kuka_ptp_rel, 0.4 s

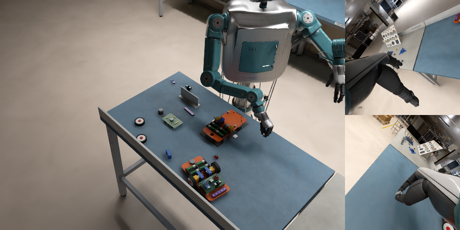R joints 31 10 -48 90 11 -65 26, 486 -8 65, 5 2 -100, 91 42 5, 0, tips 15 35 124, 16 57 126, 6 44 68. L joints 45 38 -15 122 41 -110 32, 467 279 327, 0 0 -100, -100 0 0, 96, tips 15 12 123, 21 -106 124, 4 -106 125. Torso joints 430. Base. Camera 1694 -547 1389, -72 3 -69, 4 100 0

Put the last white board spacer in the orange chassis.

R: PTP_REL {A1 -12.01, A2 3.89, A3 2.33, A4 19.76, A5 -14.45, A6 -14.66, A7 14.31}
R: GRIP(0.0)
R: SET_middle({middle_x 0.1, middle_y 0.2, middle_z -4.1})
